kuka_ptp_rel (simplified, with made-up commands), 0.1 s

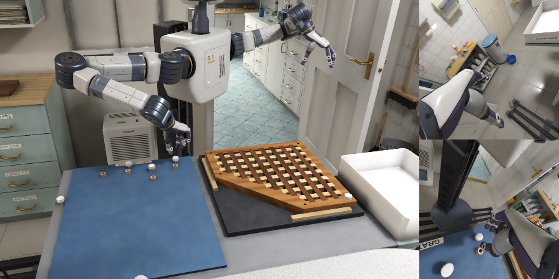R joints 77 122 -95 139 121 -68 -87, 190 -345 70, 1 0 -100, -4 100 0, 32, tips 15 23 125, 24 70 125, 7 70 125, -10 40 66, -21 39 59. L joints 104 71 -73 129 77 -100 70, 450 300 279, 0 0 -100, -96 -30 0, 96, tips 15 12 123, 21 -106 124, 4 -106 125, -13 -107 122, -28 -104 102. Torso joints 677. Base. Camera 921 -1163 700, -51 72 -48, 81 58 1

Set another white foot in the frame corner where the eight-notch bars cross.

R: PTP_REL {A1 0.00, A2 0.10, A3 -0.24, A4 -0.01, A5 -0.01, A6 0.09, A7 -0.43}
L: PTP_REL {A1 0.03, A2 0.08, A3 0.04, A4 0.08, A5 0.05, A6 -0.01, A7 0.01}
